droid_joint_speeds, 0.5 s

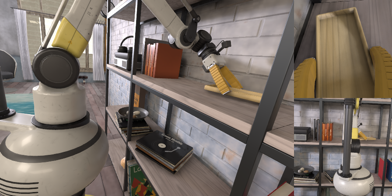R joints 62 25 124 -44 78 78, 156 -612 472, -50 -50 -70, -71 70 0, 96. Torso joints 13. Camera -421 -318 572, 96 6 -28, 9 -99 10

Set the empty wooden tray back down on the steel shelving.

[0.00, 0.02, 0.02, 0.00, 0.00, 0.00, 0.22, 0.000]
